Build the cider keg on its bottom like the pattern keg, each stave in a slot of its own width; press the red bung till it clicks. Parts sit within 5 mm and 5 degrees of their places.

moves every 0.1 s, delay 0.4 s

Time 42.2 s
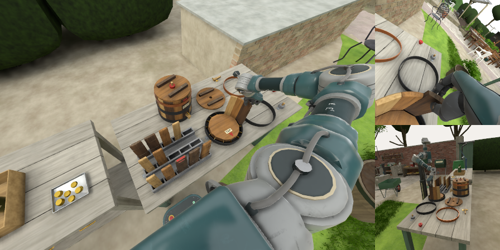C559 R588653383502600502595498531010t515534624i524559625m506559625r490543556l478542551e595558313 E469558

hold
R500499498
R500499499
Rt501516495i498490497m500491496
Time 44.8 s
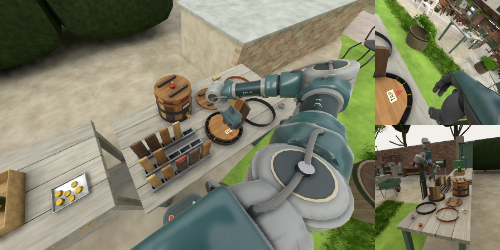C558 R551648342501600501585499448031t514524624i524570626m506570626r490540566l478539559e588560319 E469558

R474526481500513501500
R489529491
R499521496
R500508498
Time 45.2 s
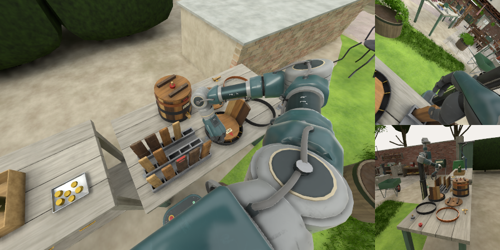C558 R531649326501600500562500422031t514524624i524570626m506570626r490540566l478539559e580564325 E469558

hold
hold
hold
hold
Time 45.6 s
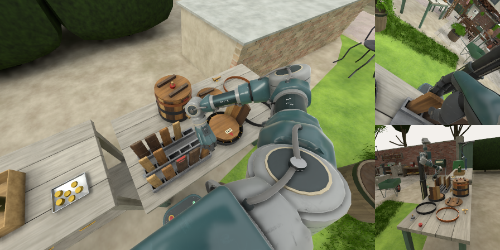C559 R524658321501600500553500415031t514524624i524570626m506570626r490540566l478539559e575569328 E469558

Rt501503500i500496500m500497500
Rt501505500i500494500m500494500
Rt500505500i500494500
Rt500505500i500494500m500494500
Rt500504500i500494500m500494500
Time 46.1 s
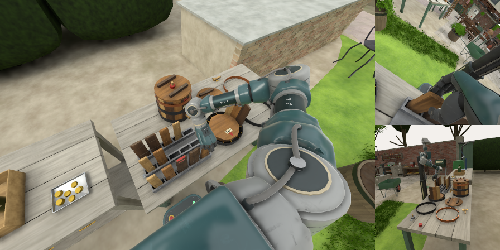C558 R524659321500600500553500415031t514524624i524570626m506570626r490540566l478539559e575569328 E469558

Rt500504500i500494500m500494500
Rt500504500i500493500m500494500
Rt500505500i500493500m500494500
Rt500505498i499497498m500497498
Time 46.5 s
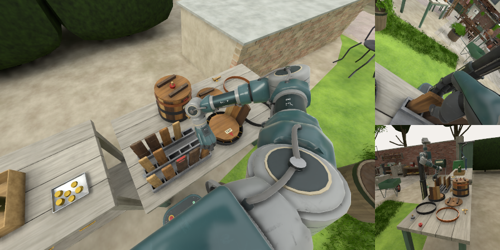C558 R524659321500600500553500415020t515529624i524563626m506564626r490540566l478539559e575569328 E469558

Rt501515495i498494497m500494496r500500498l501500498
Rt502524490i497491495m500491494r500500497
Rt503525490i498489495m499490494l501500497
R500497498t503524491i498487495m499489494r500500497
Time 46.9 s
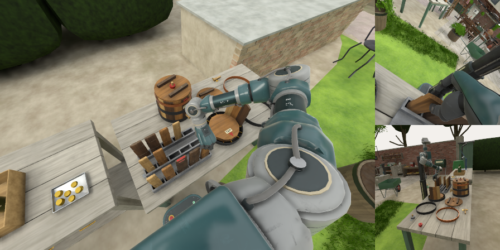C558 R524659321500600500553500415011t515531625i525557627m506557626r490540566l478539559e575569328 E469558

R499485498r500500497l500500498
R499472499r500500497l500500498
R499466499m499488495r500500497l500500498
R501468500500500500500
